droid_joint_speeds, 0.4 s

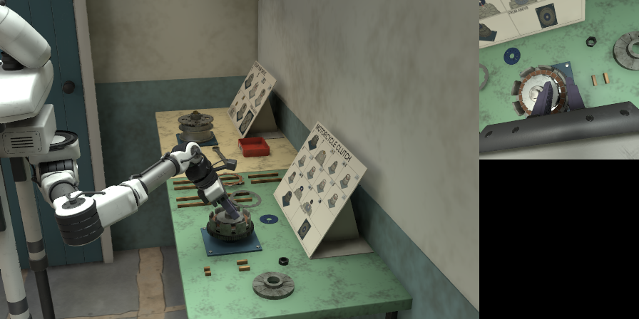R joints 81 94 -80 129 74 -73 -129, 716 -99 119, 56 1 -83, 1 -100 -1, 24. Torso joints 614. Base. Camera 483 -1480 848, 17 91 -38, 98 -18 -1

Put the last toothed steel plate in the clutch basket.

[-0.42, 0.02, 0.05, -0.17, 0.07, 0.01, 0.02, 0.75, 0.001, 0.000, 0.000, 0.000]
